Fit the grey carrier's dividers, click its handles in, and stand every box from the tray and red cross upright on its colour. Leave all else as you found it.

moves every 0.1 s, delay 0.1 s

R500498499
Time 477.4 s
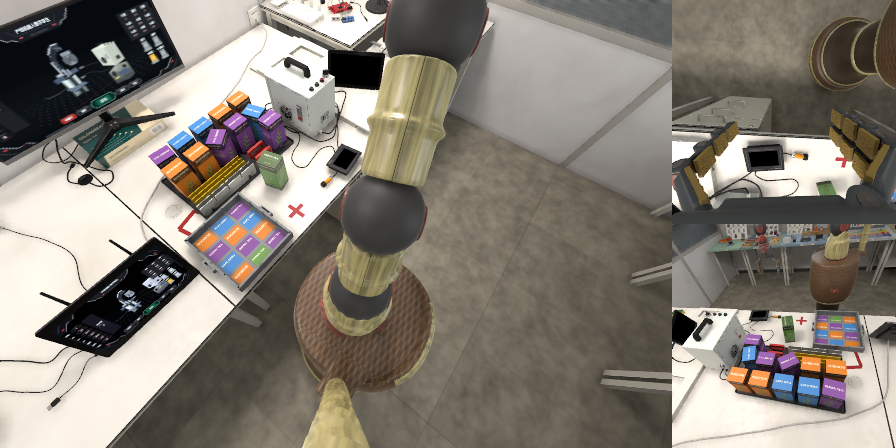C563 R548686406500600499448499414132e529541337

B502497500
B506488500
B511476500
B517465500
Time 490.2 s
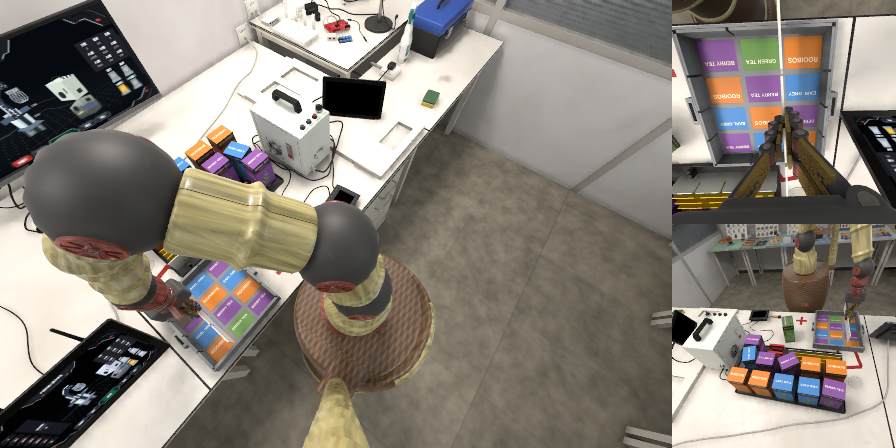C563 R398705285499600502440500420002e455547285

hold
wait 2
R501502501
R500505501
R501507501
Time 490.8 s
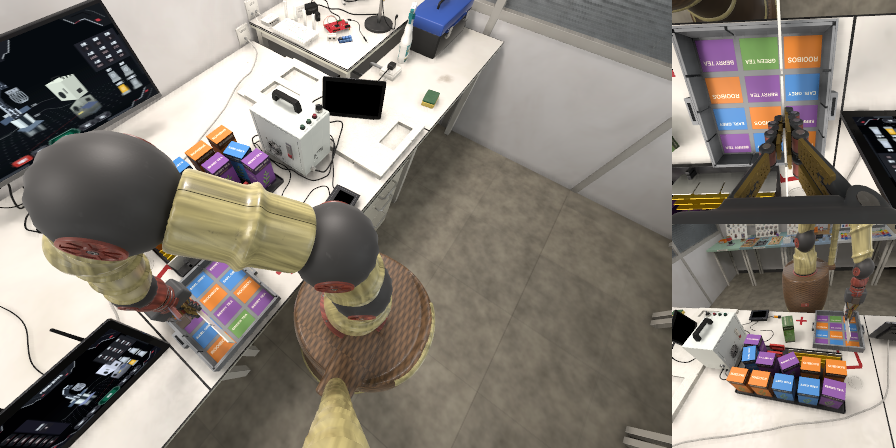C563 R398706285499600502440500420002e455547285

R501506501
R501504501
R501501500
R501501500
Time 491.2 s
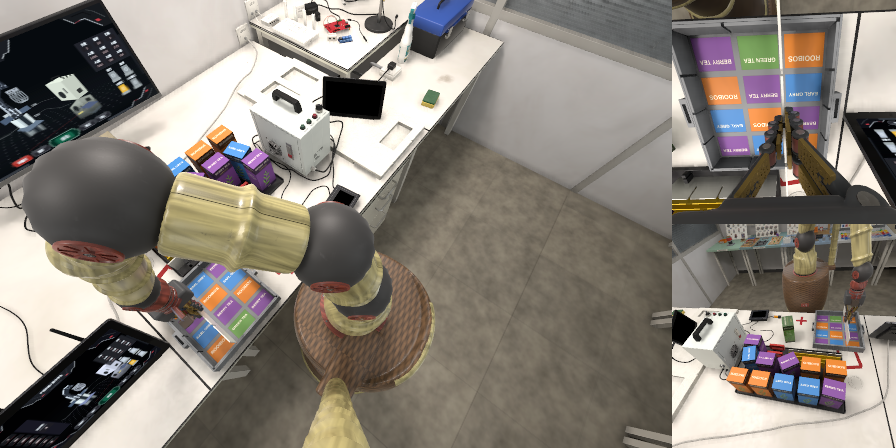C563 R398709285499600502440500420002e453549285

R502502500
R502502500
R503500500
R503499500
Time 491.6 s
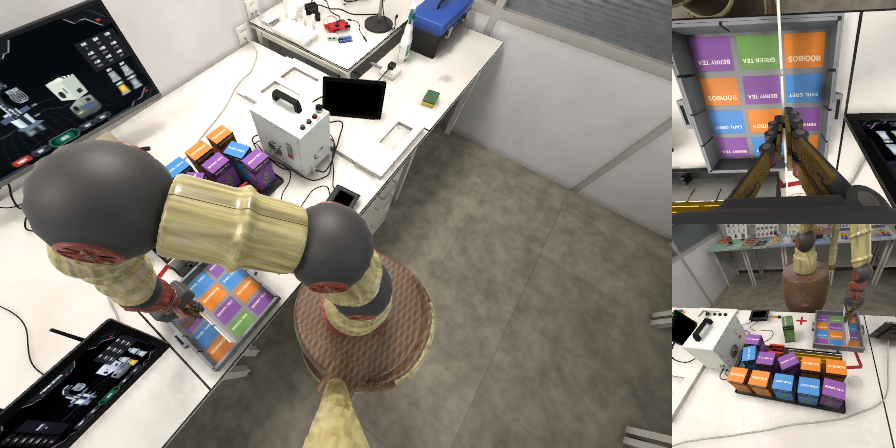C563 R398710285499600502440500420002e452550285

R502500500
R502502500
R502504500
hold
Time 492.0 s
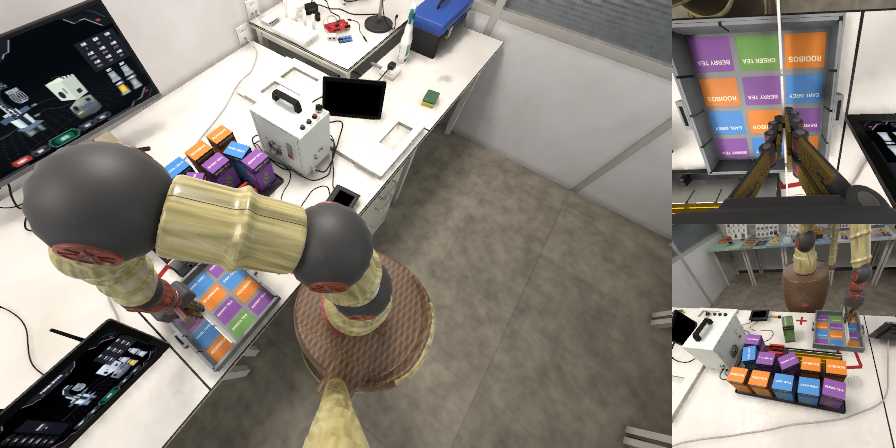C563 R398711285498600502440500420002e451551285

hold
hold
R501504500
R501510500
R501513500499500499500
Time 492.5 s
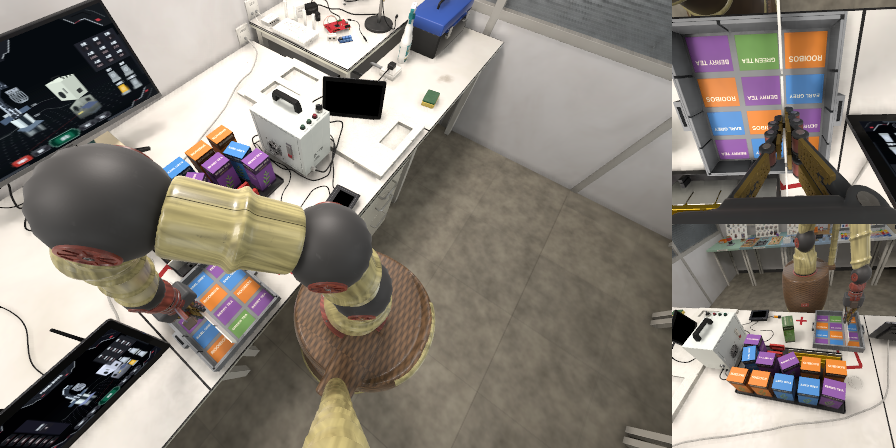C563 R398712285498600502440500420002e451551285

R501512501
R501512501499500499500
R501511501
R501506500
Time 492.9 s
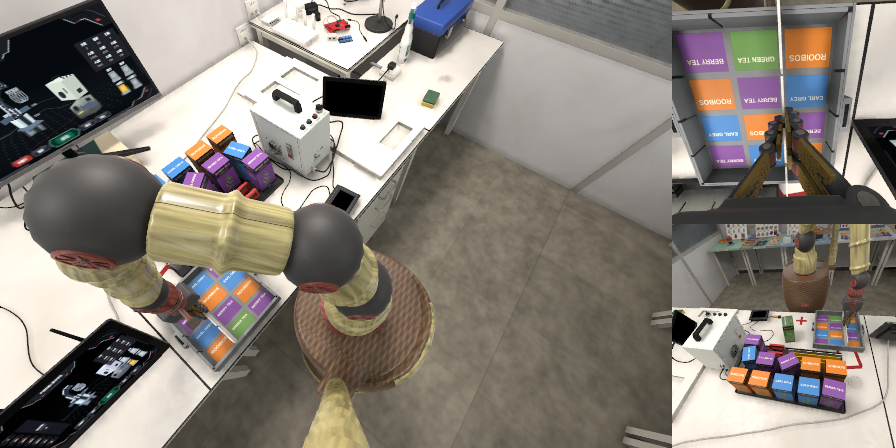C563 R398718285500600501440500420002e446555286

hold
hold
R501498500
hold
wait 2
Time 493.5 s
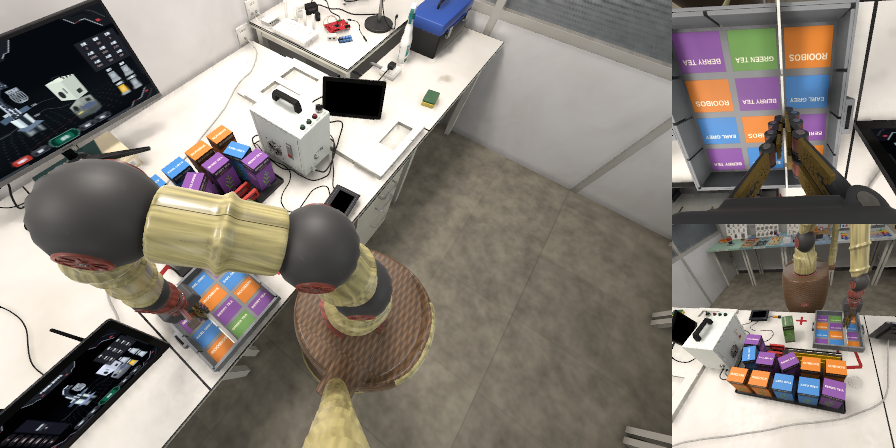C563 R398720285500600501440501420002e445557286

R501498501500500500510
R501498501500500500507
hold
hold
hold
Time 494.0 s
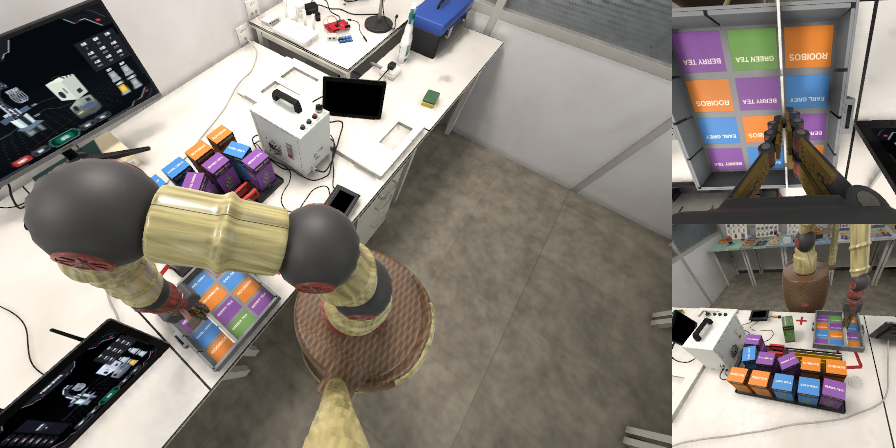C563 R398720285500600501439501420007e445557286

hold
hold
hold
R501485500
R500472503500501500500
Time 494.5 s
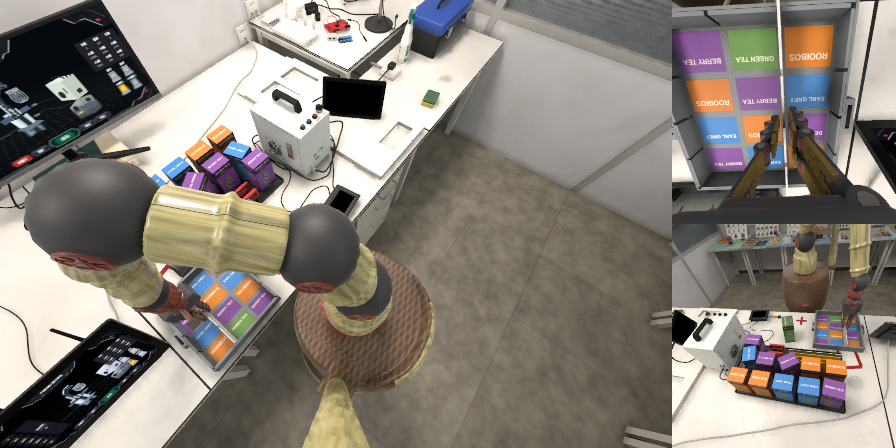C563 R398720285500600501439501420013e445557286

R494465518500504500500
R489469533500509500500
R486477538499520500500
R487484535500531500500
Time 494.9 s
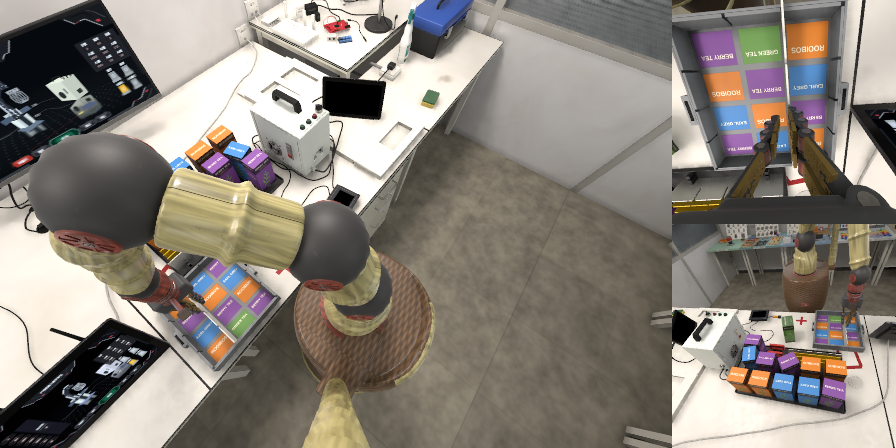C563 R395708292500600501435500424013e451550290

R488488534500537500500
R487488537501539500500
R485487542500539500500
R484487546500538500500
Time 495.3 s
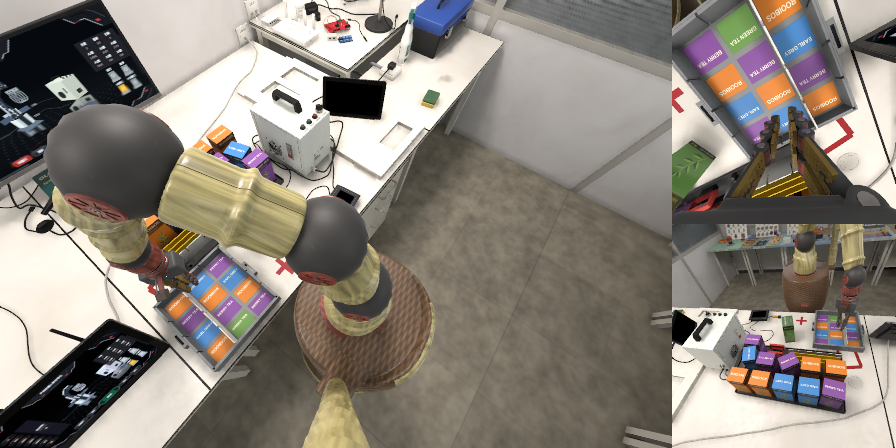C563 R390703306500600500407500463013e452550297

R484488545501538500500
R486489542501538500500
R487491537501538500500
R489493534501537501500
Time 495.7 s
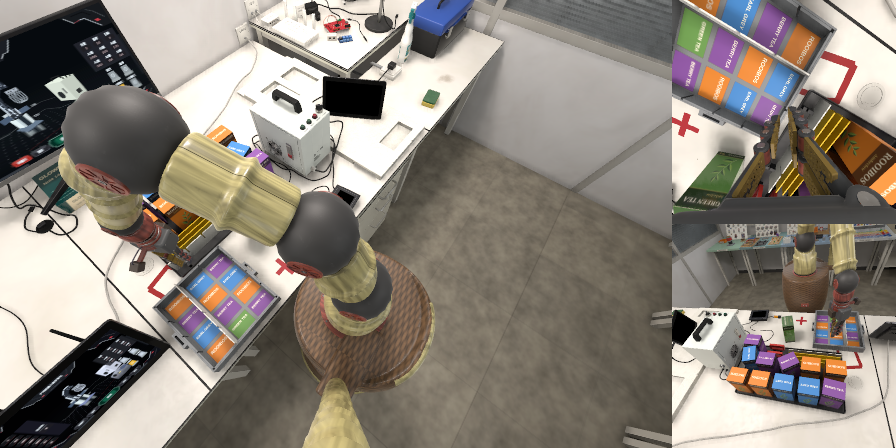C563 R382698326501600499403501524013e450552306

R487495536501530501500
R487498538501522500500
R490509530500512500500
R495519517
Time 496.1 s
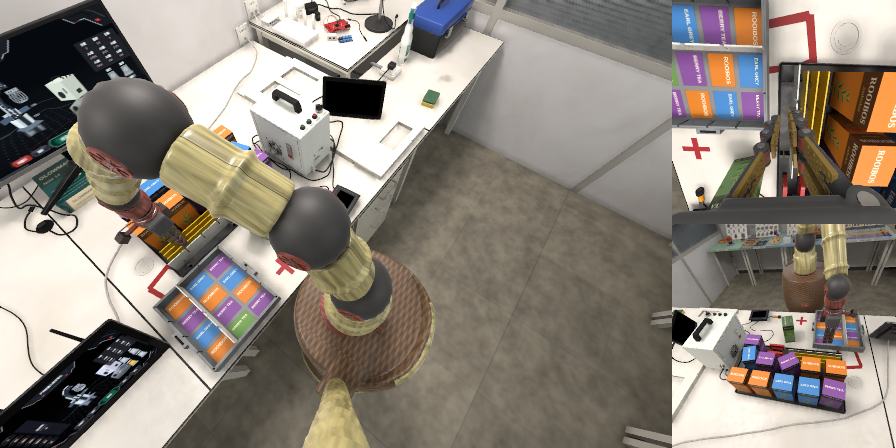C563 R377697339501600500418501557013e447555312

R499515506
R500504501
hold
hold
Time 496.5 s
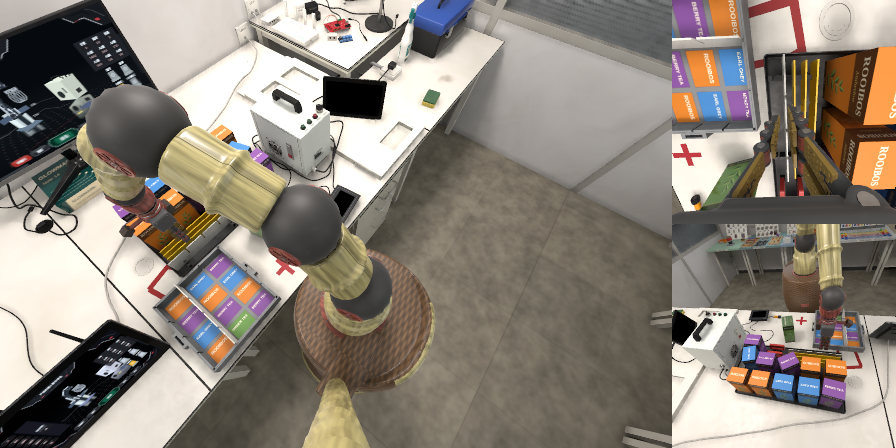C563 R375703343501600500420501560013e445559315

hold
hold
R506505507
R511512514
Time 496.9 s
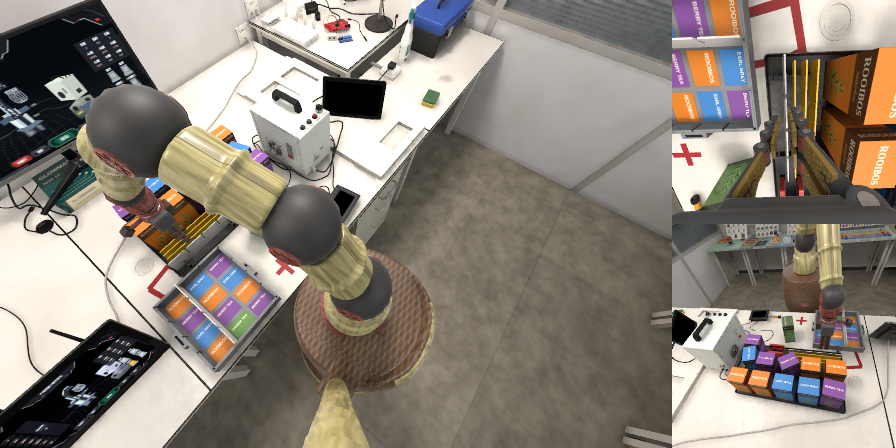C563 R375703343500600500420500560013e444559315

R515519519500501500500
R513522520
R510523514
R507523508
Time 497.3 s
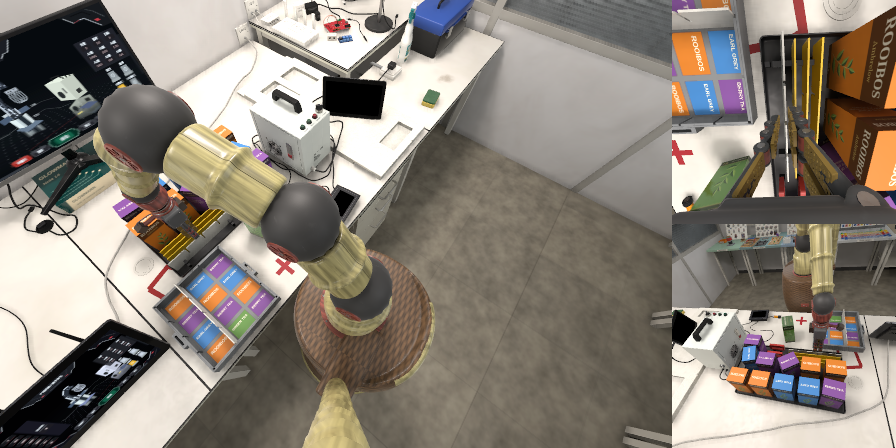C563 R379710349501600500420501560013e443563320

R505520504
R504518503
R503510502
hold
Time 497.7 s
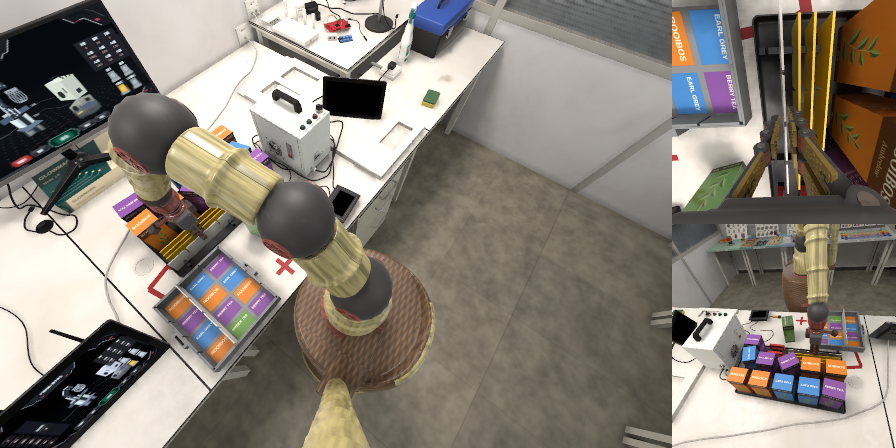C563 R381720352501600500420501560013e440569323

hold
hold
R501499501500500501487
hold
R501498500500500500500
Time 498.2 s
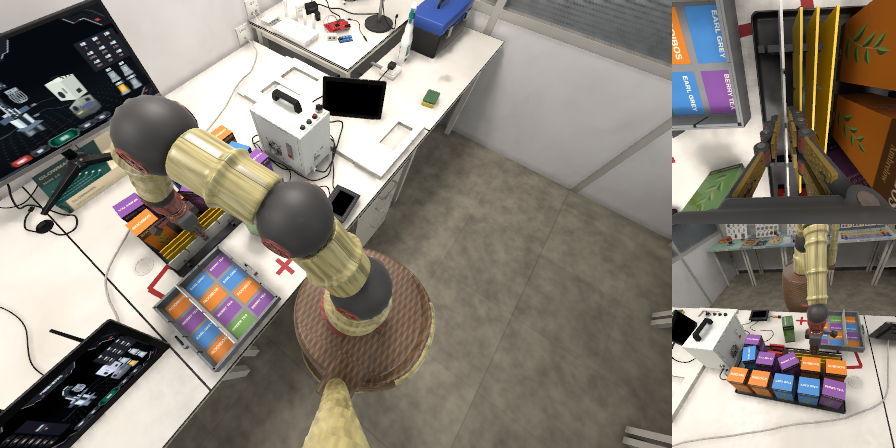C563 R381720352500600500420500560013e440569323

hold
hold
R502499500
hold
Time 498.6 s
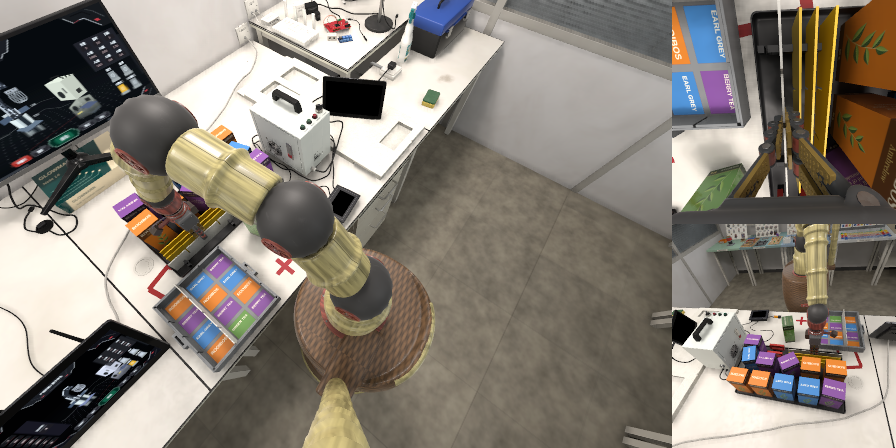C563 R381720352500600500420500560003e440569323

hold
hold
hold
hold
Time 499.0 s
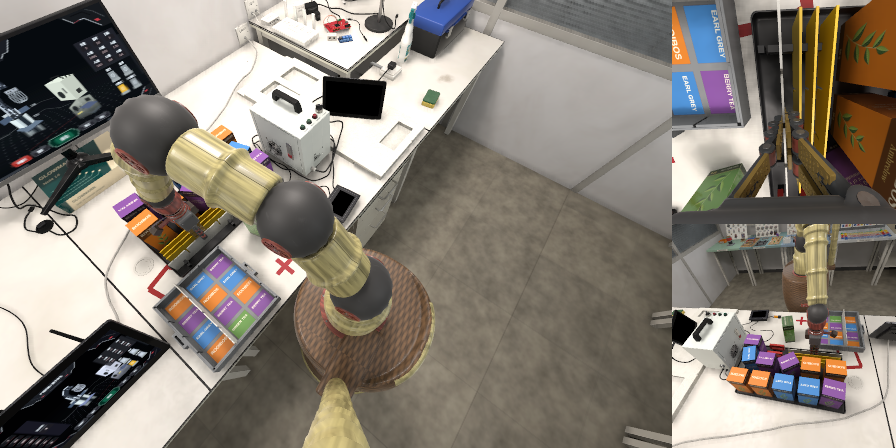C563 R381720352500600500420500560002e440569323

hold
R501485500
R502470498
R507455489
R515453478500497500500
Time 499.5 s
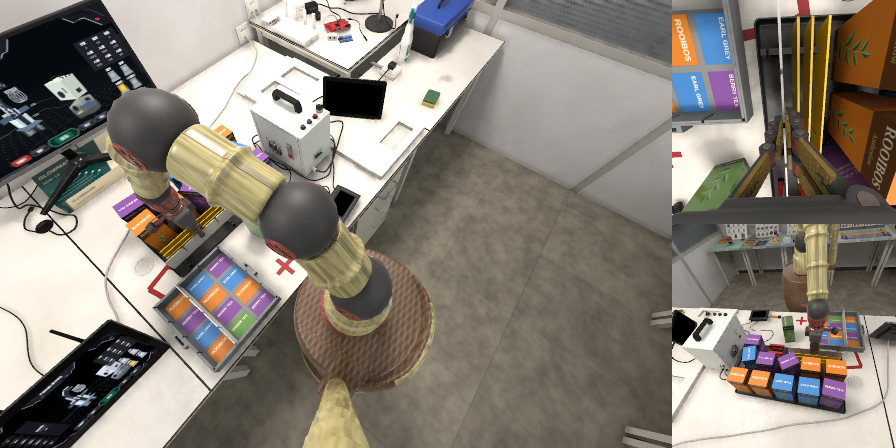C563 R382713351500600500420500560002e443565322

R516465475500484500500
R515482477500470499500
R517495473500462498500
R521496466500460499500
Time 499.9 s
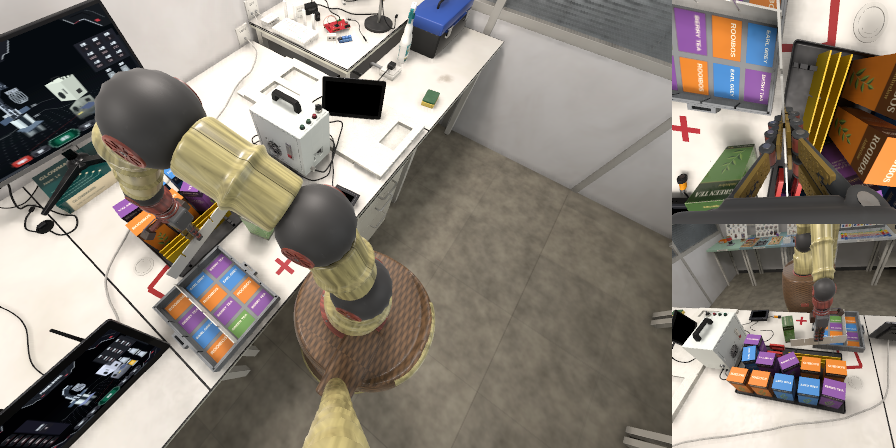C563 R388702340500600501404500529002e451553313

R525495460501460500500
R528493457501461500500
R529494456500461500500
R526495458500461499500
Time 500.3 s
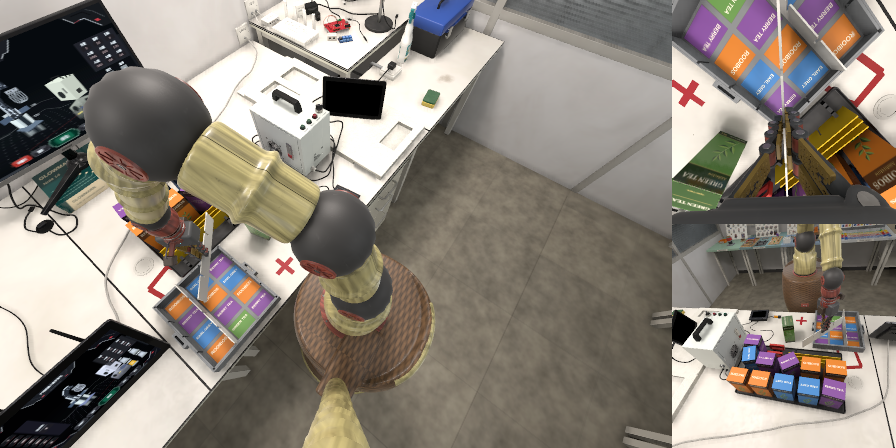C563 R399700323499600503404500473002e459546303

R523496463500461499500
R519497469500462499500
R519499471499467500500
R519503472499475500500
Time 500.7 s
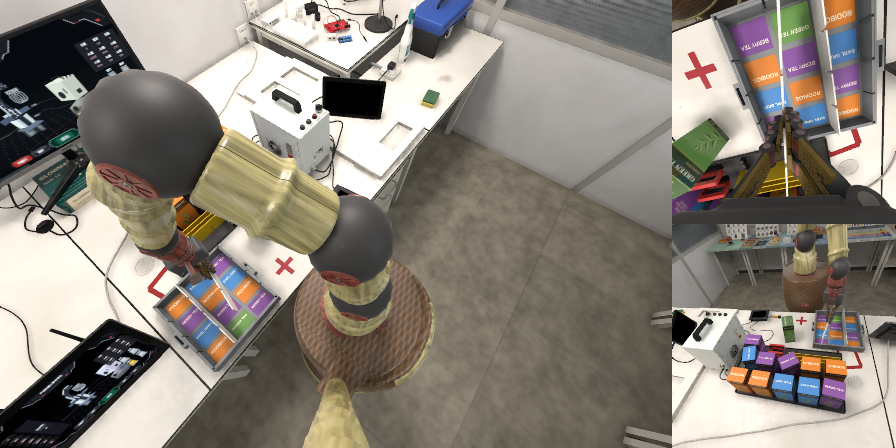C563 R407700310498600502430501428002e464542297

R515511478499486500500
R509517487
R504514494
R501505499
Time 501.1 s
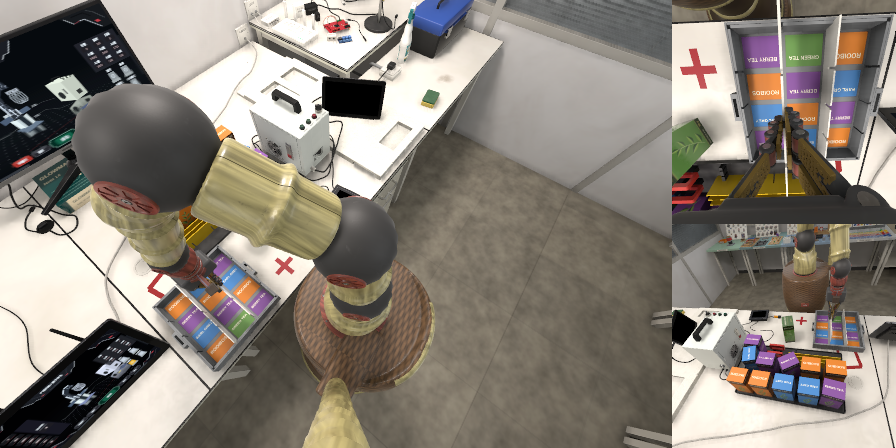C563 R411705303499600502440500420002e463544295

hold
hold
hold
hold
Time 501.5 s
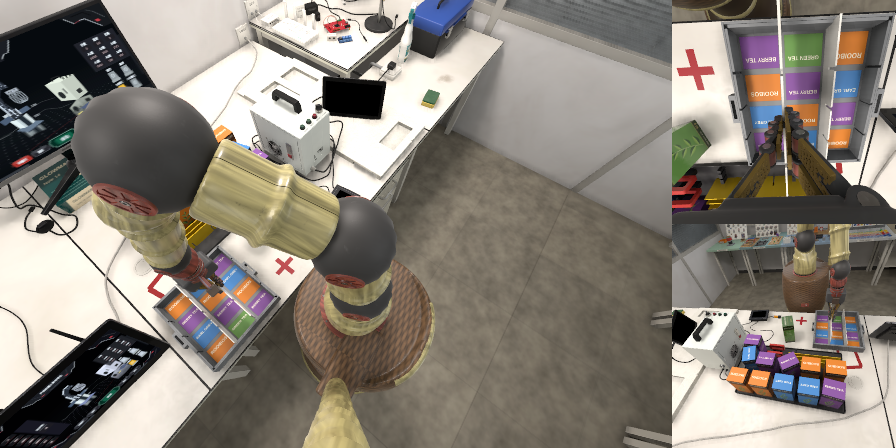C563 R411706303498600501439500420002e462544294

R501501500
R502505499
R503507499
R502506500
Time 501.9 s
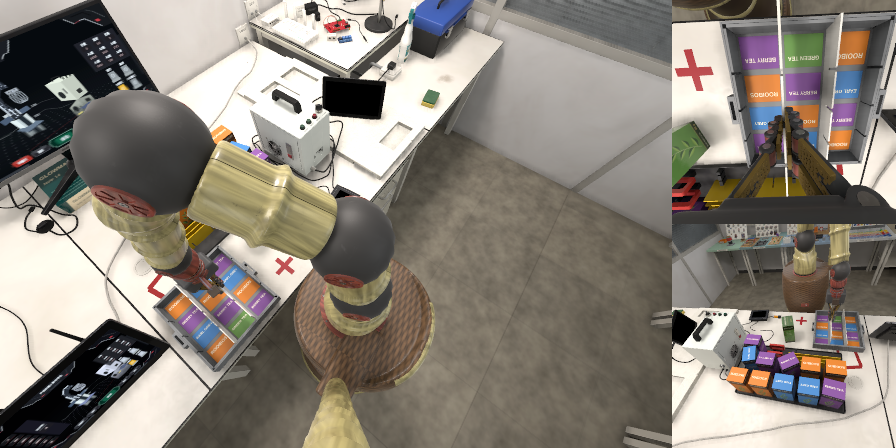C563 R411707303499600501439500420002e461545294

R501503501
hold
R501501500
R502502500
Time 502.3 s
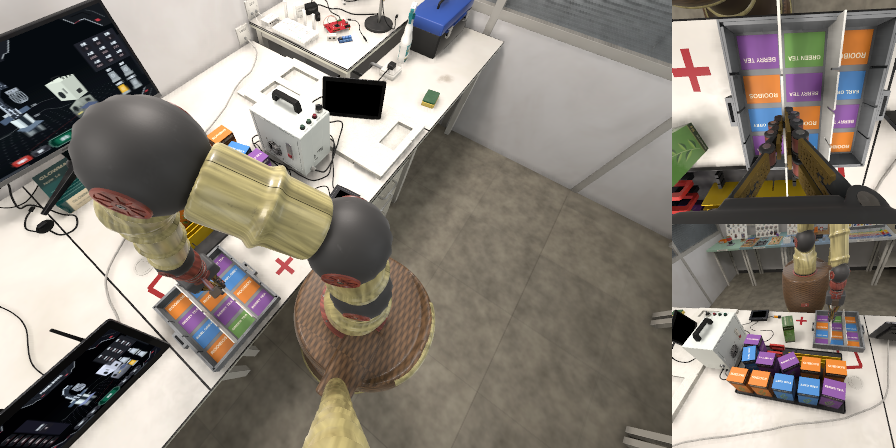C563 R411709303498600501439500420002e460546295

R502502499
R502500499
R502500499
R502500500
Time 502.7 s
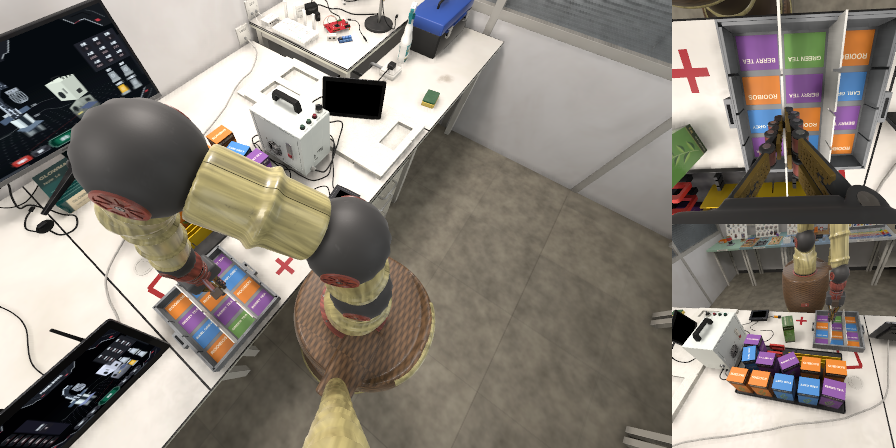C563 R412710303498600501439500420002e459547295

R502502500
R502504500
hold
hold
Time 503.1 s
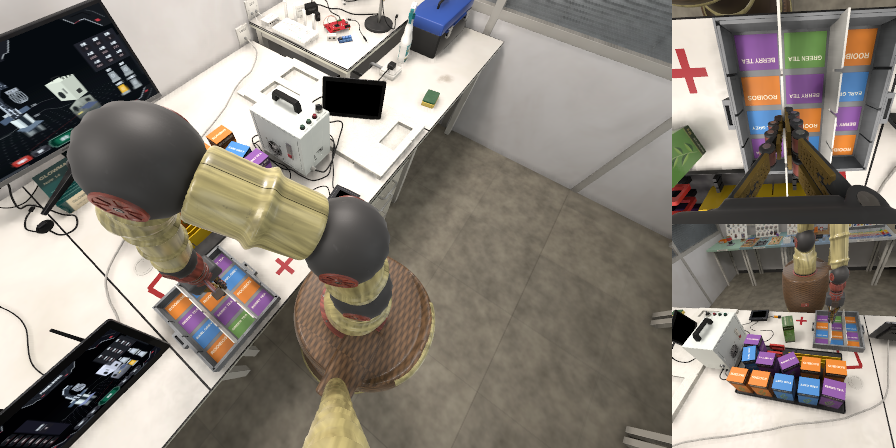C563 R412712302498600501439500420002e458548295

hold
R501504500
R501510501499500499500
R501513501
R501512501499500499500
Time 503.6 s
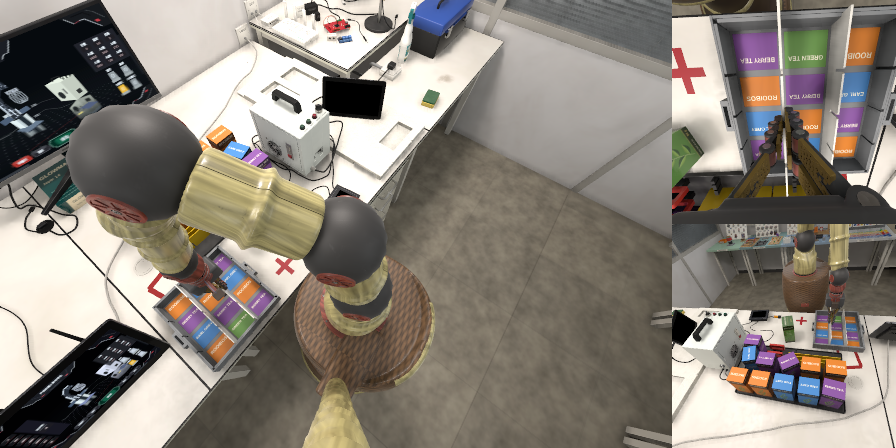C563 R411714303499600501439500420002e456550295

R501511501
R501510501500500499500
R501506500
hold
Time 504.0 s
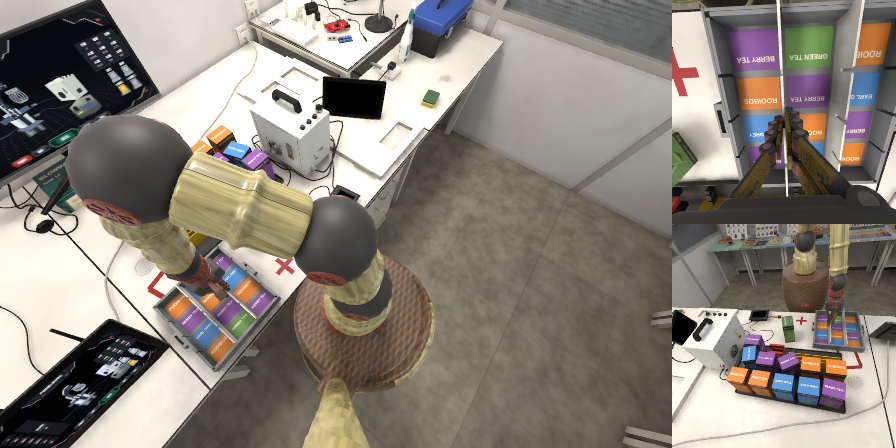C563 R411719303500600500439500420002e452554296

R501500500
hold
R501498500
hold
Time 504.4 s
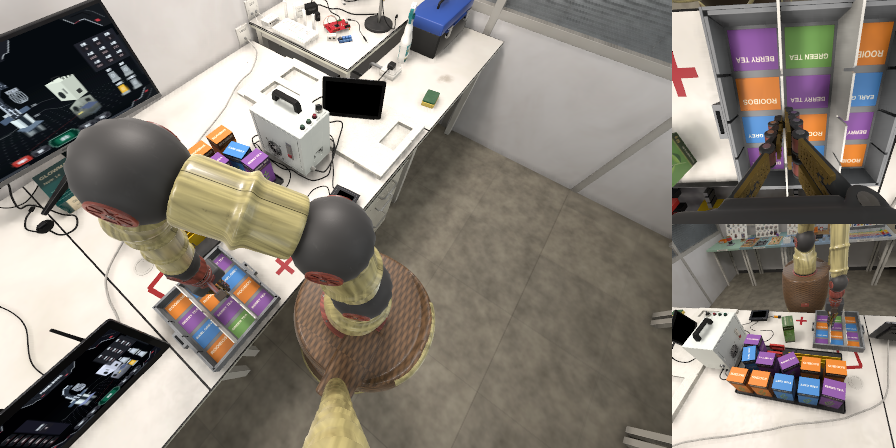C563 R411720303501600500439501420002e451554296

hold
hold
R501499501500500500510
R501499501500500500507
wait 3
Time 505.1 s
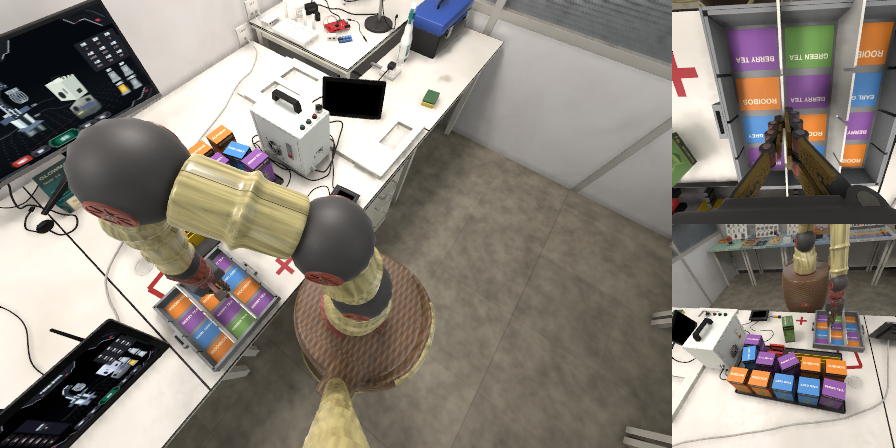C563 R411720303501600500439501420002e451554297

hold
hold
hold
hold
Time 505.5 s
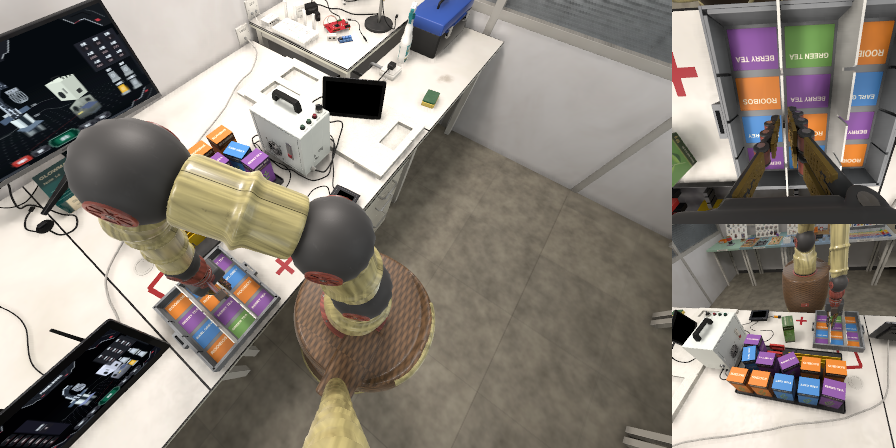C563 R411720303501600500439501420013e451554296

hold
R501485500
R499472503
R489465514500504501500
